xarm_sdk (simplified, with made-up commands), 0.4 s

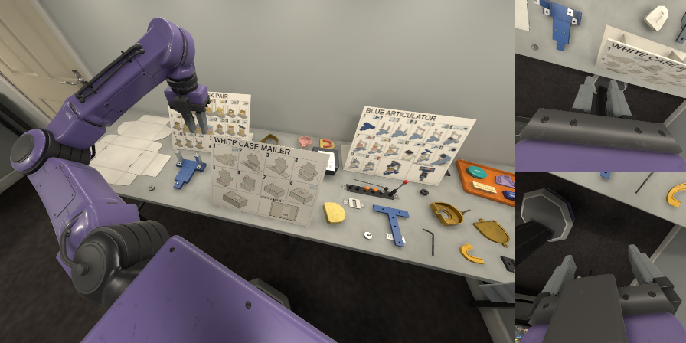R 401 -400 254, 0 0 -100, 71 -71 0, 94. L 399 401 346, 1 0 -100, 37 -93 0, 27. Base. Head 29 52. Camera 116 37 674, 54 30 -79, 49 -87 0
right.set_servo_cartesian([400.8, -400.0, 253.8, -179.8, -0.2, 44.8])
right.set_gripper_position(850)
left.set_servo_cartesian([399.3, 400.9, 346.0, -179.9, -0.4, 21.5])
left.set_gripper_position(244)
base.move(0.0, 0.0, 0.0)
head.move(29.3, 51.9)

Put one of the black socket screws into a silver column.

right.set_servo_cartesian([400.8, -399.9, 253.8, -179.8, -0.2, 44.8])
left.set_servo_cartesian([399.8, 400.5, 345.8, -180.0, -0.2, 21.5])
base.move(1.4, 0.0, -1.7)
